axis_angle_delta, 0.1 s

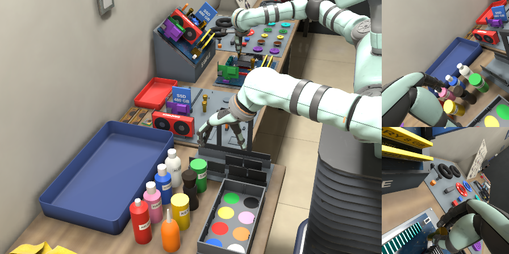R 606 -462 63, -1 0 -100, 25 -97 0, 14, tips 13 25 104, 20 50 105, 5 54 106. L 425 408 233, -6 0 -100, -100 0 6, 81, tips 13 10 103, 18 -89 104, 3 -90 105. Base. Camera 215 1151 841, 30 -76 -58, -94 -34 -4

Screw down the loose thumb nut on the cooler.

right position: -0.1 0.0 0.1; rotation: 0.02 -0.01 1.00 27.4; gripper: 2.1; thumb: 0.0 -0.4 0.0; index: -0.1 0.4 0.0; middle: 0.0 0.4 0.0
left position: -0.1 -0.1 0.1; rotation: 0.83 -0.50 0.23 0.1
base: 0.0 0.0 0.0
